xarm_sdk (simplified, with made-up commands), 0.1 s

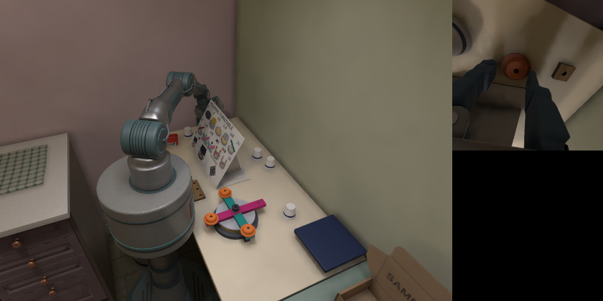R 313 683 42, 18 -6 -98, 95 27 15, 56. Base. Camera 173 -822 1022, 13 78 -61, 99 -16 0
arm.set_servo_cartesian([313.2, 683.0, 41.5, 171.1, 5.8, 105.0])
arm.set_gripper_position(527)
base.move(0.0, 0.0, 0.0)

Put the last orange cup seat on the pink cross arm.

arm.set_servo_cartesian([313.0, 682.6, 42.3, 171.1, 5.9, 105.0])
